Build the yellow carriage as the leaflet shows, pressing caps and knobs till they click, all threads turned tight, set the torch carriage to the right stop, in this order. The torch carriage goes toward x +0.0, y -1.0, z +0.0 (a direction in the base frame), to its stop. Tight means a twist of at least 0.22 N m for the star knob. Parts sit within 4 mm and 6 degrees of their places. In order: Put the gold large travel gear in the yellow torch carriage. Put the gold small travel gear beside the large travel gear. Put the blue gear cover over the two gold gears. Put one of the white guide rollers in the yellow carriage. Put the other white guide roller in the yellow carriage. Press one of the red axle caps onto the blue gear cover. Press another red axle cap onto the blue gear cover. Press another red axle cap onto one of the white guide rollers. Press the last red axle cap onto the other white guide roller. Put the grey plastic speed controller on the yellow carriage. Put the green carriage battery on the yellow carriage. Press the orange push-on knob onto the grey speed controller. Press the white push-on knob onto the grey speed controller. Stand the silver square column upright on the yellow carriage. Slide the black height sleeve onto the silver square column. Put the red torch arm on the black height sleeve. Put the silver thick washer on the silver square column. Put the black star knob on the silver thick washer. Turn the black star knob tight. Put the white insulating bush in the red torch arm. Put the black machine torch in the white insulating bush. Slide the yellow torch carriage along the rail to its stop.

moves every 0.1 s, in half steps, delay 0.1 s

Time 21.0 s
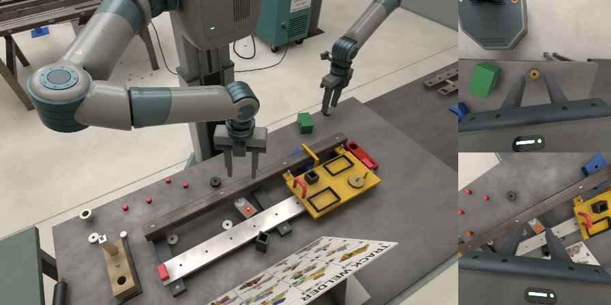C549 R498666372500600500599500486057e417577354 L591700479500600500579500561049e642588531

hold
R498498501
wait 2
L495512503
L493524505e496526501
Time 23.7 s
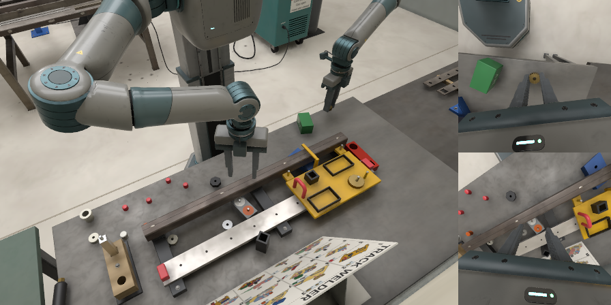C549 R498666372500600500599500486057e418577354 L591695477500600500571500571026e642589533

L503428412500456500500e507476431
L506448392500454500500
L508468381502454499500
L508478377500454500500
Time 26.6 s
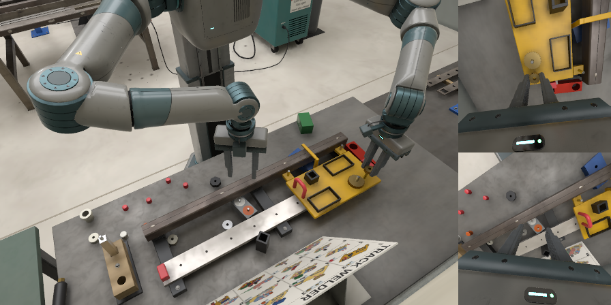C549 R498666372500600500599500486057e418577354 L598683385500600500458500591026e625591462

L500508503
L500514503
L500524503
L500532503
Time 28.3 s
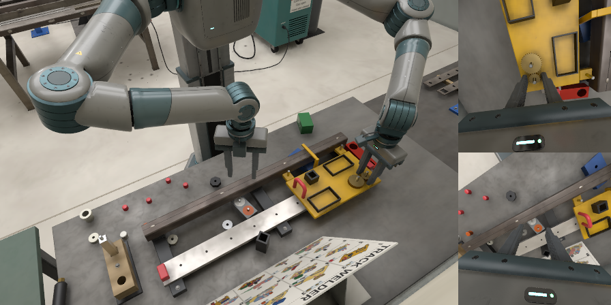C549 R498666372500600500599500486057e418577354 L598693385500600500458500591037e622597462

L498490501
L498474501e502484496
L500450503500502500500e507470495
L496428505500508500500e510458497
L485428513500518500500
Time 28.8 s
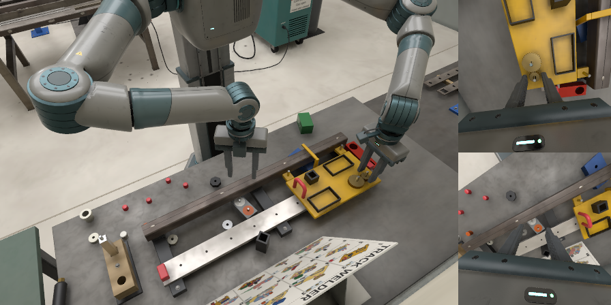C549 R498666372500600500599500486057e418577354 L597687385500600500459500591037e624593462

L465446527500530500500
L449470542500538500540
L437486550502542499540
L434494552503544500528
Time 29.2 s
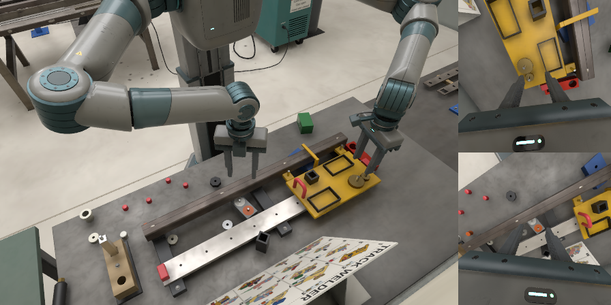C549 R498666372500600500599500486057e417577354 L590680390500600500478500598077e626589464

L433498551501546502500
L433500551501546502500e500498500
L432500553500544500500e498498497
L432498553500544500500e495498493
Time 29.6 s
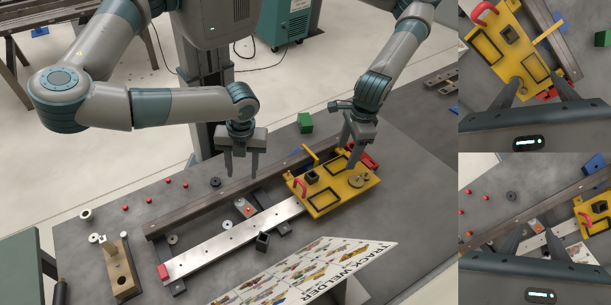C549 R498666372500600500599500486057e417577354 L580680398500600500502500600081e627589465

L431498552500544500500e493502490
L431498552501544502500e491504487
L431498552501544502500e493500487
L432498553501544502500
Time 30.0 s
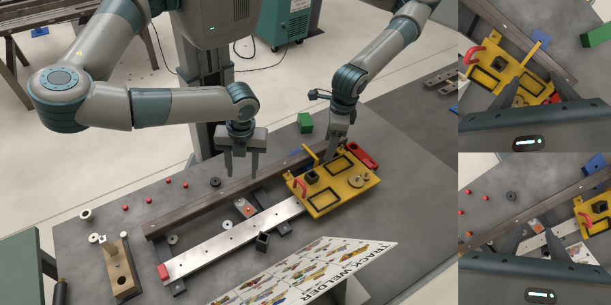C549 R498666372500600500599500486057e418577354 L568680406500600500528500596081e626588464

L432500553500546500500
L432500553502546499500
L431500552500544500500
L436508548501544502500
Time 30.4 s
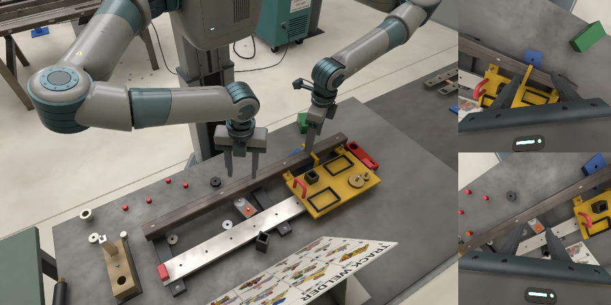C549 R498666372500600500599500486057e418577354 L557680415501600500552500585081e624589461

L442524546501544502500
L457546536500536500500e479528481
L473572524500524500500
L487582512
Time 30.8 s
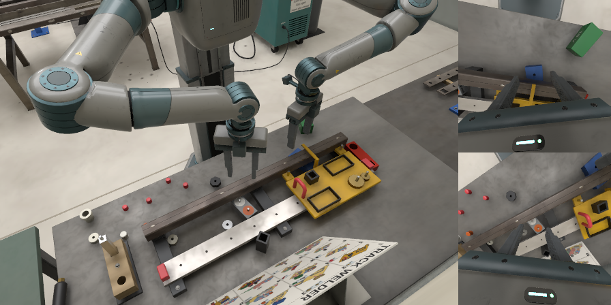C549 R498666372500600500599500486057e418577354 L548685422500600500571500570081e621592458

L496574505
L498550504
L500526503
hold
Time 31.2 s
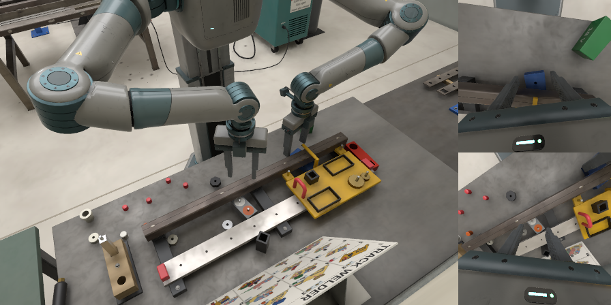C549 R498666372500600500599500486057e418577354 L547697422500600500573500568081e618601457

hold
hold
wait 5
L498514504
L496530505
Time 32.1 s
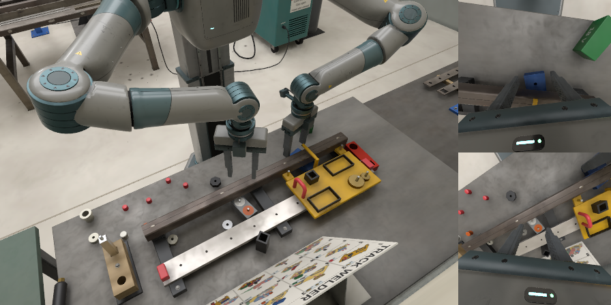C549 R498666372500600500599500486057e418577354 L547697422500600500573500568081e618601458

L495542506
L496542505
L498530504e493514497
L500518503500500500500e496506498
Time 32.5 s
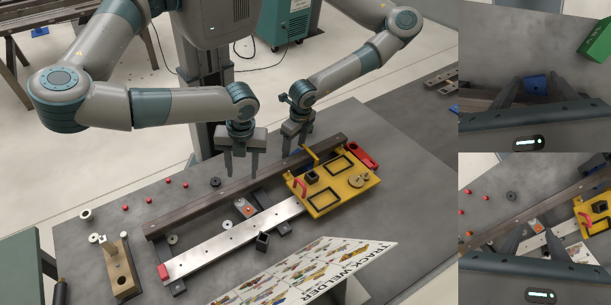C549 R498666372500600500599500486057e418577354 L546703423500600500573500568081e617605458

L501506502
hold
hold
L500500503500500500460
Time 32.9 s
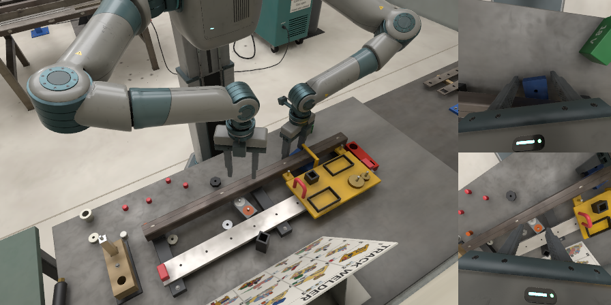C549 R498666372500600500599500486057e418577354 L546706423500600500573500568081e616606458

L500500503500500500460
L498500501500500500460
L501500502500500500490
L501498502500500500490
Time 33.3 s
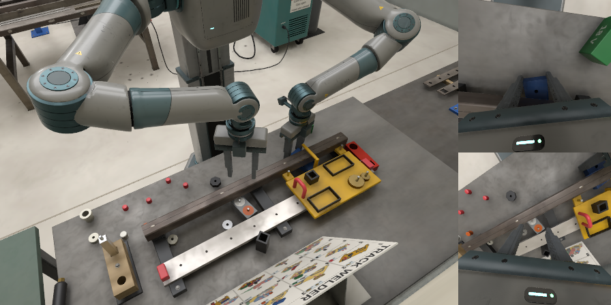C549 R498666372500600500599500486057e418577354 L546706423500600500573500568059e616606458

L501498502500500500490
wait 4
L499496516
L499494533
L499494557
L500494576
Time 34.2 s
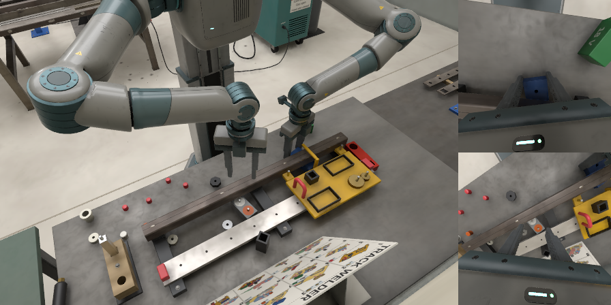C549 R498666372500600500599500486057e418577354 L546706426500600500573500568059e618607460

L499486592e525504539
L499470594501498502500e528496539
L497438568500488500500e526480526
L498408536500476500500e524462513
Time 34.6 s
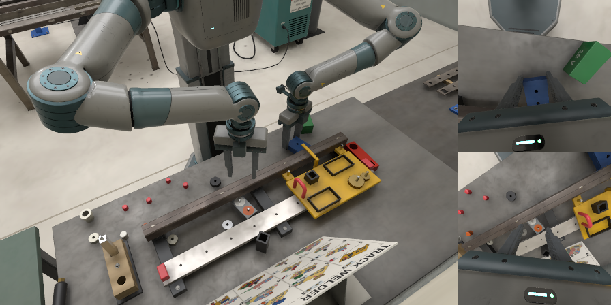C549 R498666372500600500599500486057e418577354 L546703438500600500573500568059e621608465

L500388510500464500500e520446500
L503384498502458499500
L512388482502456499500
L522398462502456499500
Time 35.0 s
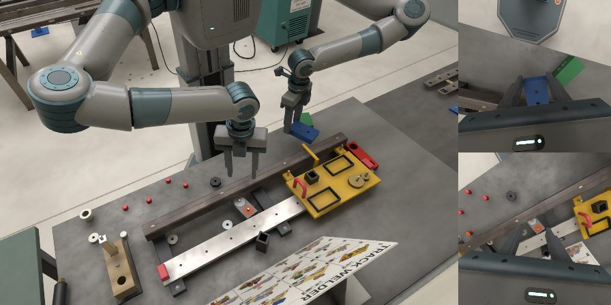C549 R498666372500600500599500486057e418577354 L546684442500600500557500582059e625598466

L535418438500456500500
L545442419500456500500e514448502
L551466407500456500500e507464500
L554484400500456500500e502478496
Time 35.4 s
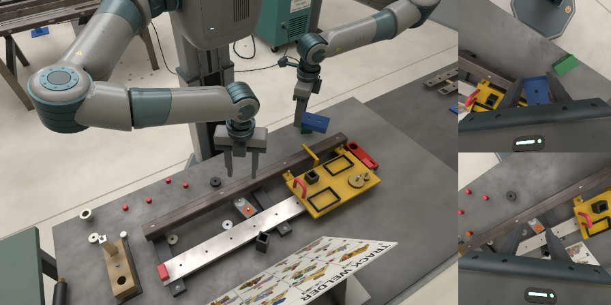C549 R498666372500600500599500486057e418577354 L551672433500600501537499593059e627590467

L555498399499456498500e496492491
L555506399497456500500e495496489
L557510400497456500500
L557512400497456500500
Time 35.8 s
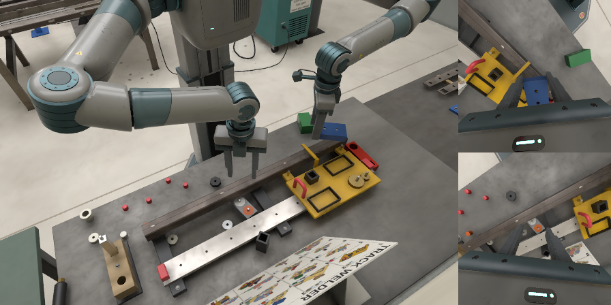C549 R498666372500600500599500486057e418577354 L562671414500600501508499600059e627587465

L558512399499456498500
L558514399499456498500
L557514398499456498500
L555514399498456497500e468508459
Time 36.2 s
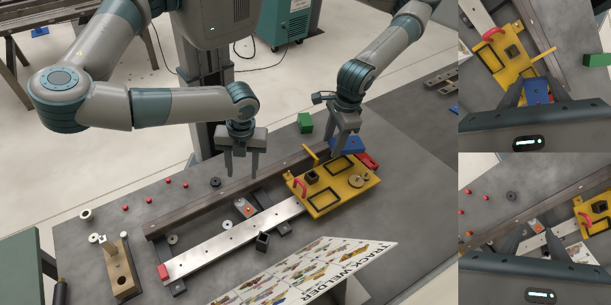C549 R498666372500600500599500486057e418577354 L572674396499600502481498598059e623589460

L553518406498458497500e464512457
L548522416498460497500e464516460
L536532440497470500500e470520468
L519536464497482500500e476520477
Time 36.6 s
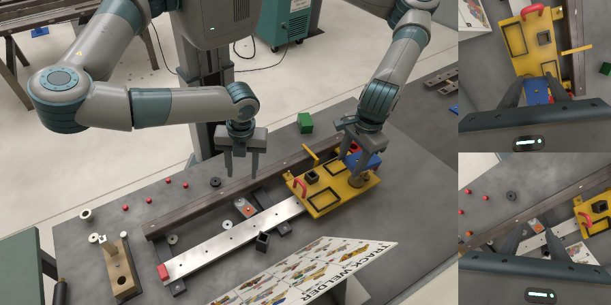C549 R498666372500600500599500486057e418577354 L580676382500600502460498592059e619591455

L510528486e486516488
Le492514496
hold
hold
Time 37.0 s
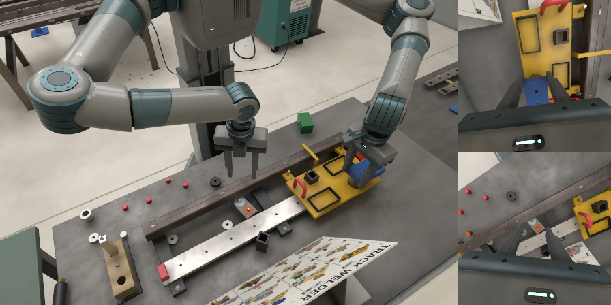C549 R498666372500600500599500486057e417577354 L583681377500600501453499588059e617594453

hold
hold
L497500502502498496500
L497504502
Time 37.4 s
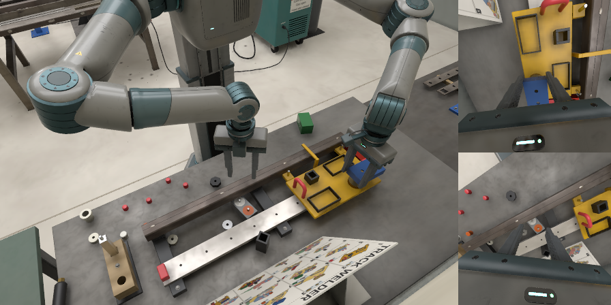C549 R498666372500600500599500486057e417577354 L583682377500600501453499588059e617594453

L497504502502498496500
L498506504
L498506504500500497500
L500510503
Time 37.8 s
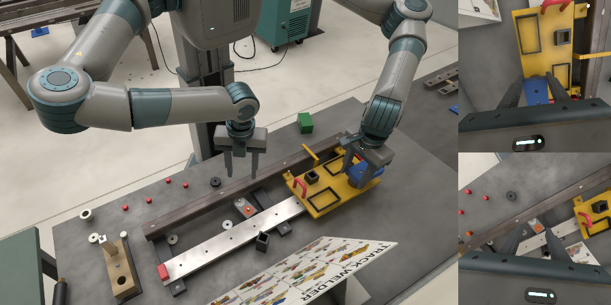C549 R498666372500600500599500486057e418577354 L582683377502600502452499588059e615594451

L500516503
L500522503
L500522503
L501520502
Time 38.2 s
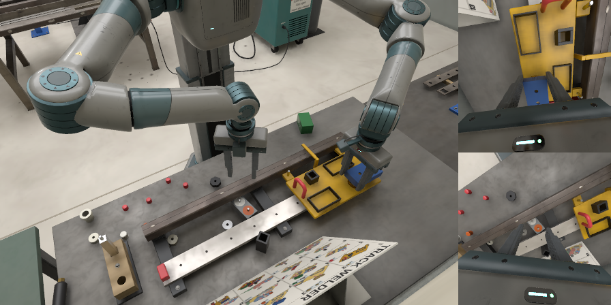C549 R498666372500600500599500486057e418577354 L582686377503600502452499588059e614596451

L501518502
L500516503
L500516503
L500514503
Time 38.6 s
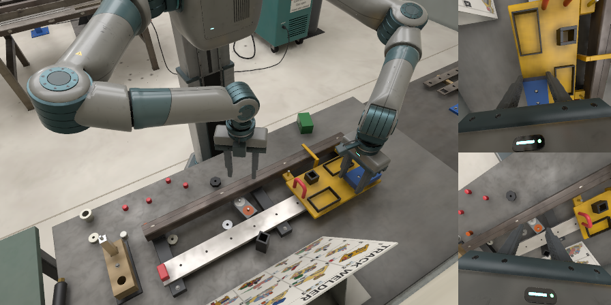C549 R498666372500600500599500486057e418577354 L582689377503600502452500588059e614598451

L500512503
L500510503
hold
hold
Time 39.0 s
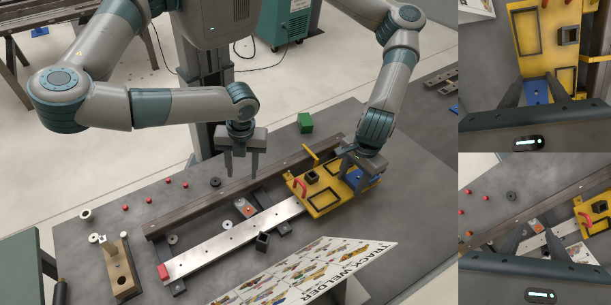C549 R498666372500600500599500486057e418577354 L582692377503600502452500588059e613600451

hold
L500500503500500500510
hold
hold
hold
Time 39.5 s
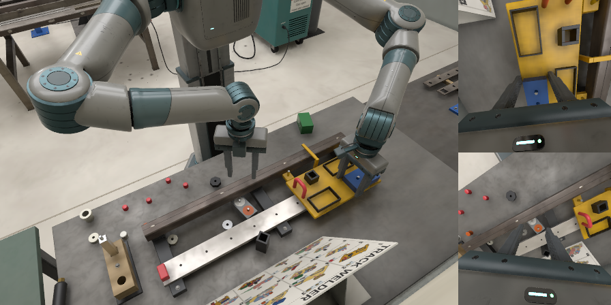C549 R498666372500600500599500486057e418577354 L582692377503600502452500588069e613600451

R491500501500500500497 L500490503
R476502497500498500500 L500472503
R451508491 L503450510e513468501
R425512485498496501500 L506428523
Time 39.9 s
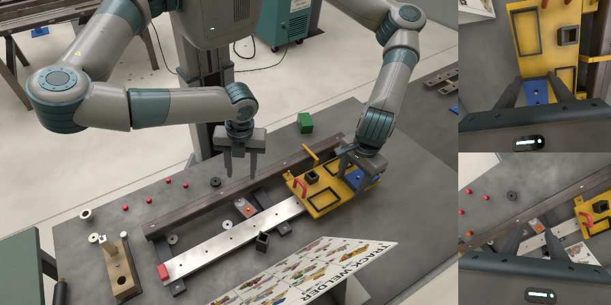C549 R497666371500600500599500486054e416577354 L582691377503600502452500588069e613599451

R402518479498494501500 L514420547
R385520477500492500500 L521424578500500503500
R377522475500492500500e380500542 L531434601
R374524475500492500500e380500549 L535440615
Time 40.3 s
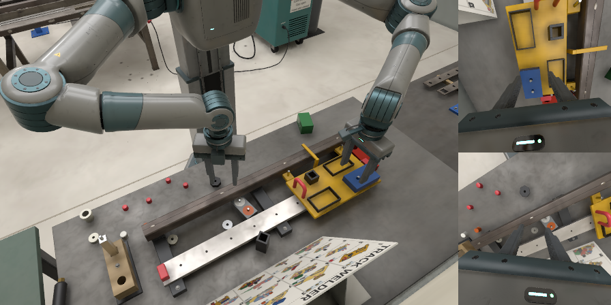C549 R479670367500600500599500490054e395578360 L585677385502600501452500588069e624590461

R375524474498492501500e385496553 L536442619
R375524474498492501500e391500558 L536442619501500502500
R375524474500492500500e401498561 L535442618
R373524473500492500500 L535442618
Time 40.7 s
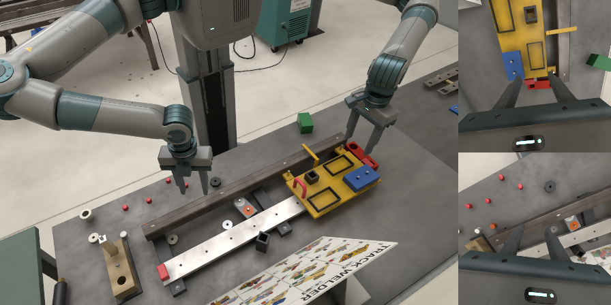C549 R458674362501600500600499495054e375577370 L591667405502600500452501588069e635584479

R373524473500492500500 L535442618501500502500
R373522473498492501500 L536442619
R374522472498492501500 L536444619
R374524472498492501500 L536444619501500502500
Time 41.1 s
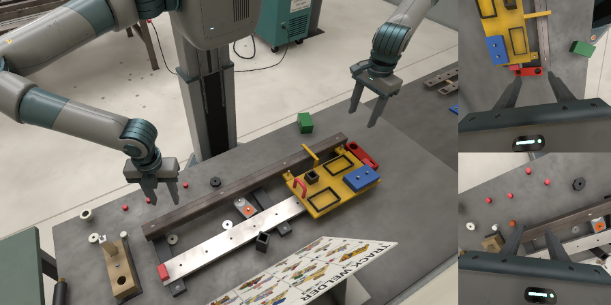C549 R439678357501600500600499499054e363577379 L596659422501600500452501588069e640580494

R374524472498492501500 L536444619e519464626
R373524473500492503500 L535444618
R373522473498490501500 L533446614501500502500
R373524473498492501500 L534452609
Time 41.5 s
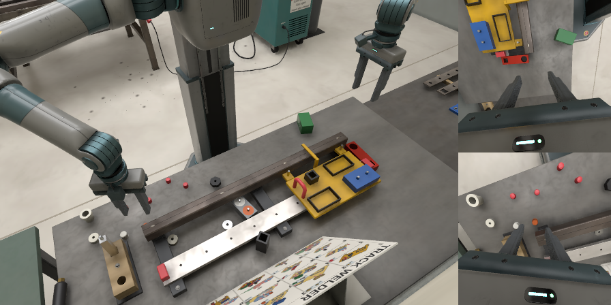C549 R414683352500600500600500505054e349576393 L603648444501600499452501588069e644573522

R373524470498492501500 L528470591
R374526472498492501500 L520498562
R384536475500492500500 L511516536
R403552478500492500500
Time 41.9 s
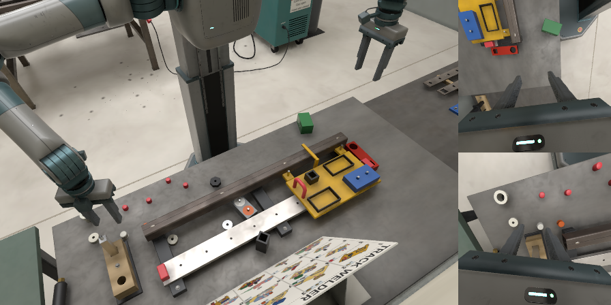C549 R395687347500600500600500509054e344575400 L607644458500600499452501588069e643572535

R430560484
R459558490498496501500
R480542497
R494524502
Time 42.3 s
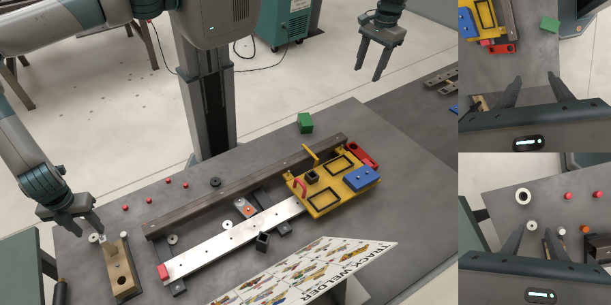C549 R381698344501600500599499513054e345577399 L607646459500600500452500588069e643573537

hold
hold
hold
hold
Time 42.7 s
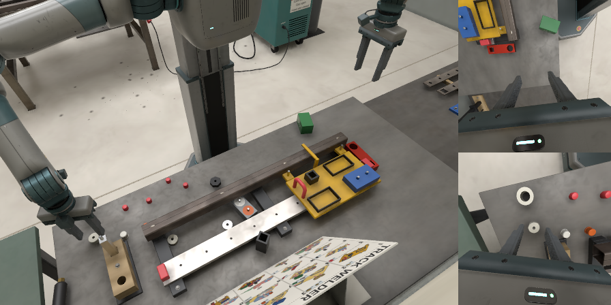C549 R381700344500600500599500513054e345577398 L607646460500600500452500588069e643573537

hold
L500500503
R501496502
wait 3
R498512504501500502500
R495524503
R497534502501498502500
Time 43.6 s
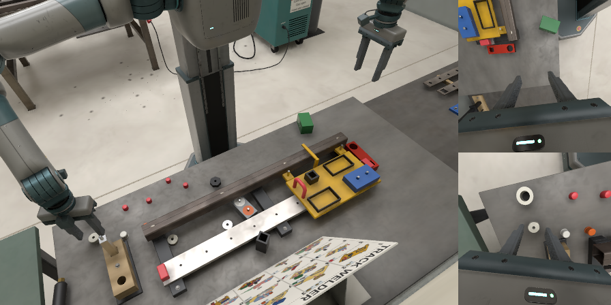C549 R381701344500600500599500513054e346578397 L607646460500600500452500588069e643573537

R498532501
R500524503
R500514503
hold
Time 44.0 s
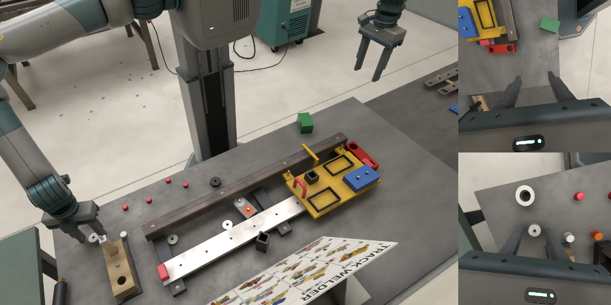C549 R380706344500600501599500514054e348579395 L607646459500600500452500588069e643573537

hold
hold
R500498503500500500460
R500498503500500500460
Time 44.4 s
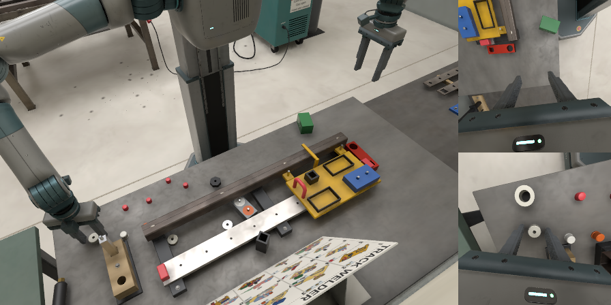C549 R381707344500600500599500514054e348579395 L607646460500600500452500588069e643573537

R500498503500500500460
R500498503500500500490
R501498502500500500490
R501498502500500500490
hold
hold
hold
R498498501
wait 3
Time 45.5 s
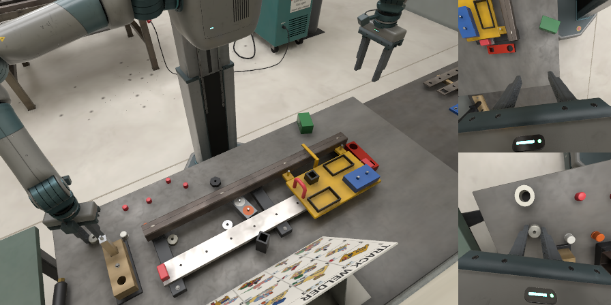C549 R380707344500600501599500514031e348579395 L607646460500600500452500588069e643573537

hold
R500482503
R502464503
R508438504
R519418509500498500500
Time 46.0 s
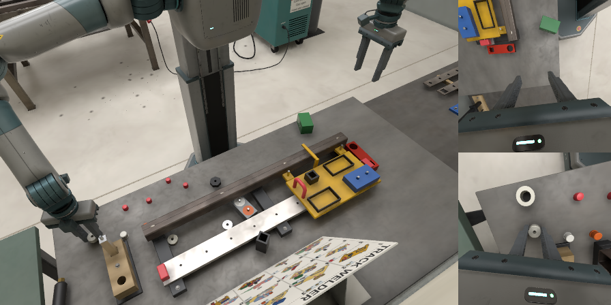C549 R381703344500600501599500514031e347579396 L607646459500600500452500588069e643573537

R542408517500494500500
R570410526
R597432536500494500500
R615456541500494500500
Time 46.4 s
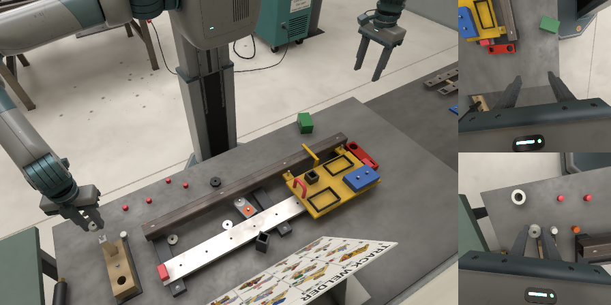C549 R391688347499600500599501517031e343575401 L607646460500600500452500588069e643573537

R626476545500492500500
R629486546502492499500e539508445 Le502500496
R630490547502494499500e549508435
R628492548502494499500e559510428
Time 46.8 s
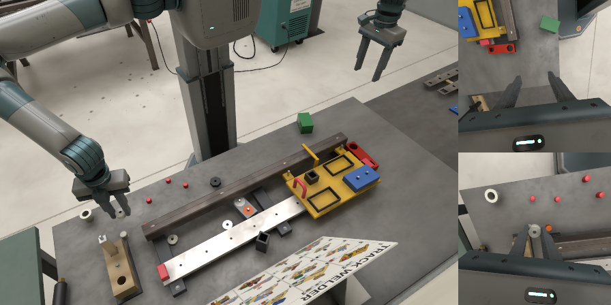C549 R410685354499600500598501521031e347576396 L607646460500600500452500588069e643573537

R628492548500494500500e566508423
R630490547500492500500
R630488547
R628490548502494499500
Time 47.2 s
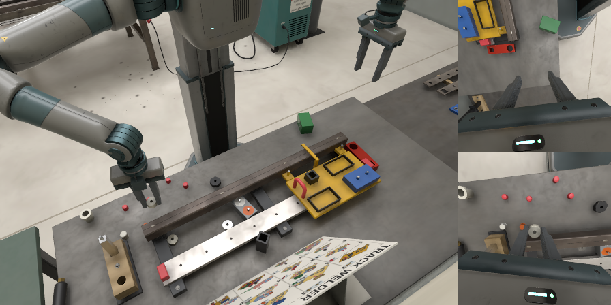C549 R432683362499600500597501524031e357578384 L607646460500600500452500588069e643573537

R628492548502494499500
R628492548500492497500
R630492547
R628492548500494500500e629514430
